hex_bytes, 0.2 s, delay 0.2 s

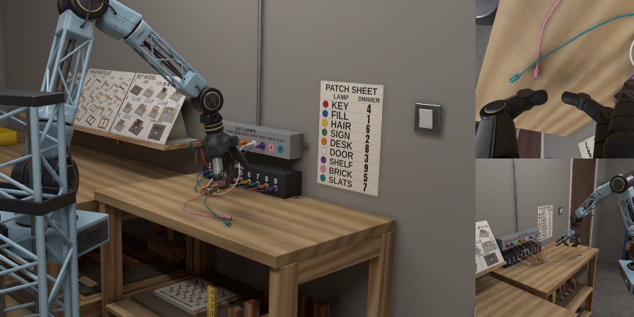R -23 468 2009, 25 97 6, 26 -13 96, 23, tips 0 -24 158, 30 124 158, 0 22 160, -30 125 156. Base. Camera 573, 0 19 98, 100 -1 0

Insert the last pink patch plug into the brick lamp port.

83B7A890882C7E582ED95800800800800800800800800800800800800800800800
